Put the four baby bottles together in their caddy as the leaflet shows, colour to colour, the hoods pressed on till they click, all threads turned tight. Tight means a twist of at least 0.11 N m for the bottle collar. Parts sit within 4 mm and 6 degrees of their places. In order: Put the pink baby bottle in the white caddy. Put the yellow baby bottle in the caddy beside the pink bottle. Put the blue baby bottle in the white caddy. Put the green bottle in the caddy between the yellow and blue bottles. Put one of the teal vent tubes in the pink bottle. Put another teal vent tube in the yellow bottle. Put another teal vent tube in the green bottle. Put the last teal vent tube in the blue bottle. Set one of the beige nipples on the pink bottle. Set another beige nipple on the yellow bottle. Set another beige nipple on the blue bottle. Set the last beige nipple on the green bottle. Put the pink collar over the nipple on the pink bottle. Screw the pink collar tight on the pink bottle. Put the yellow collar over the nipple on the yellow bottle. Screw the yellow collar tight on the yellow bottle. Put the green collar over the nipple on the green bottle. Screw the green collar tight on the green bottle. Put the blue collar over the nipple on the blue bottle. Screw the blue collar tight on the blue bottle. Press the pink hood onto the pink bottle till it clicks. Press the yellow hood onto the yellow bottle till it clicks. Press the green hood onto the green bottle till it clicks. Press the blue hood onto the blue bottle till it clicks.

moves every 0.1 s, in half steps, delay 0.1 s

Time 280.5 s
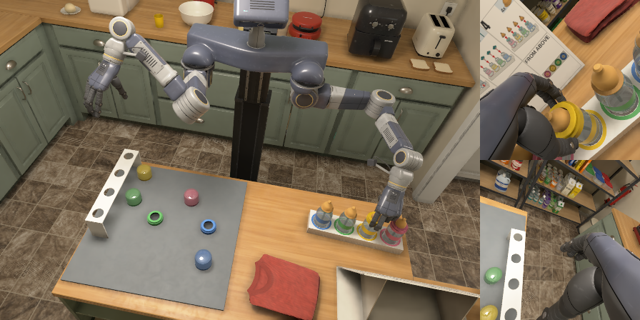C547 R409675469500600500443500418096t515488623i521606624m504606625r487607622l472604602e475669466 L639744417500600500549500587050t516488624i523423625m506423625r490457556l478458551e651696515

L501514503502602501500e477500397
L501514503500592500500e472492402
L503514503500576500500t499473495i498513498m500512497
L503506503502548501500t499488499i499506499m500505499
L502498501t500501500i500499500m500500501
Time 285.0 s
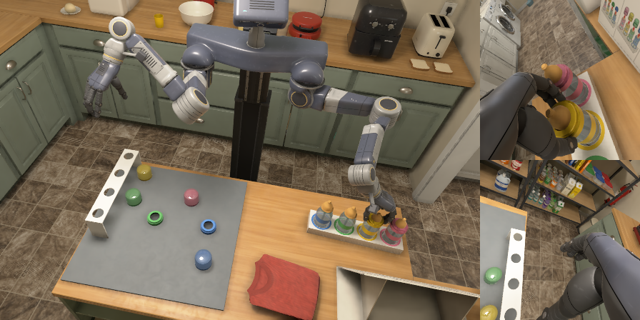C547 R409675469500600500443500418096t515488623i521606624m504606625r487607622l472604602e475669466 L639745417501600499401501510051t515487624i523421625m506422625r491460559l479461553e645683491

L501516503501600503500e526500593
L498516504502598501500r499499499l500499499e519506588
L498516504502590501500e514512576
L498516504502582501500e506502553
L500516504502576501500r500498499l500499500e504504544
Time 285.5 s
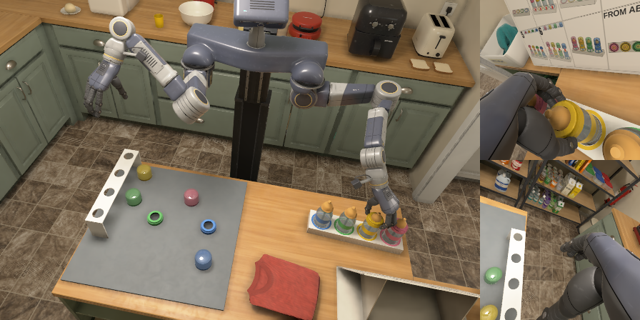C547 R409675469500600500443500418096t515488623i521606624m504606625r487607622l472604602e475669466 L639745417500600500445500584051t515487624i523421625m506422625r490458557l478459551e651682513

L500516504499572502500e504528530
Re500498500 L500516504501570503500e504546520
L500516504502572501500e502554505
L501516503502574501500e498580490
L501516503502576501500e493590473
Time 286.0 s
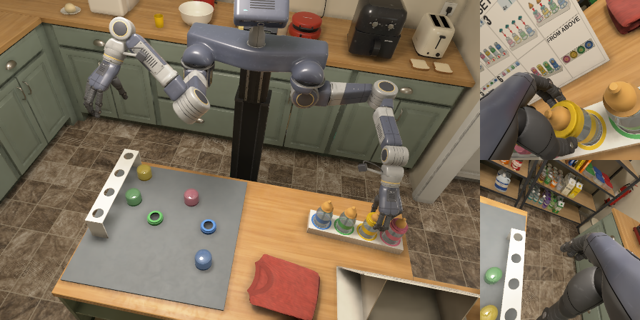C547 R410675469500600500443500418096t515488623i521606624m504606625r487607622l472604602e475669466 L639745417500600499511501599051t515487624i523421625m506422625r490457556l478458551e652688520

L500516504502584501500
L500516504503594499500
L500516504503600499500e483508413
L500516504502600501500e477490402
L501516503502588501500e471484403
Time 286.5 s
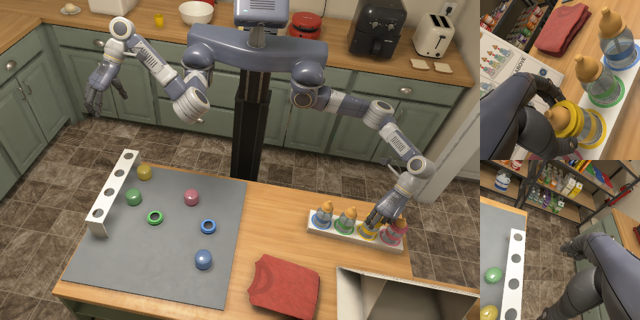C547 R410675469500600500443500418096t515488623i521606624m504606625r487607622l472604602e475669466 L639745417500600499580500560051t515487624i523421625m506422625r490457556l478458551e649700505

L501514503501572498500t501476496i499512499m500510498e472480417
L500506504501542498500t500491499i500505499m500504499
L503498503t500501500i500499500m500499500
L503498503t500502500i500498500m500498500
L500498504500496500500t500501500i500499500m500499500
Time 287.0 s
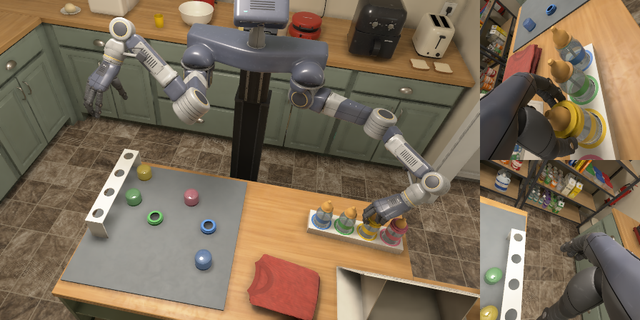C547 R410675468500600500443500418096t515488623i521606624m504606625r487607622l472604602e475669466 L639745417500600500599501513053t515488624i524420625m506421625r490457556l478458551e644696489

L498498504500474500500t500501500i500499500m500499500
L498498504501448498500t500504500i500495500m500495500r500501501l500501501
L498498504501426498500r500500503l500500503e526510578
L498498504498410499500t500502500r500501504l500501504
L498498504497402501500r500502507l501503504e520496591
